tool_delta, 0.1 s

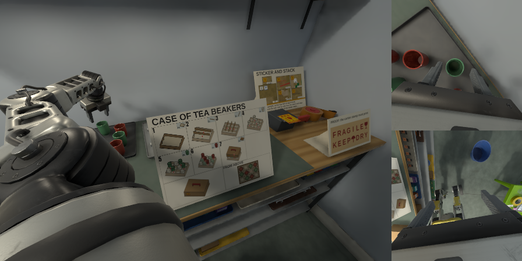R 365 127 -38, 0 100 0, 61 0 -79, 110. L -481 364 611, -35 91 21, 52 0 86, 66. Base. Head 52 36. Camera 475, 0 59 80, 100 0 0

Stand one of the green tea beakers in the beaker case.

R500500501 L499498509501500499500 B500500500
